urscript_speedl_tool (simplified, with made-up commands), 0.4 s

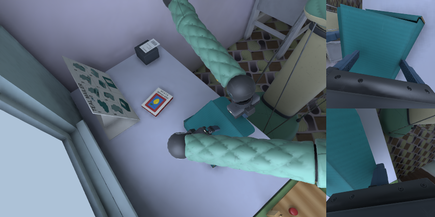R 263 696 336, 31 95 -3, 84 -27 47, 0. L 99 726 256, 54 75 38, -66 66 -37, 110. Base. Camera 839, -11 87 49, 99 12 0

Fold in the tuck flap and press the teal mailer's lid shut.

right: speedl(in_tool([0.013, -0.083, 0.073, 0.45, 0.00, -0.09]), a=5)
right: rq_move(255)
left: speedl(in_tool([0.001, 0.001, 0.000, 0.00, 0.00, 0.00]), a=5)
left: rq_move(0)
set_base([0.000, 0.000, 0.000])
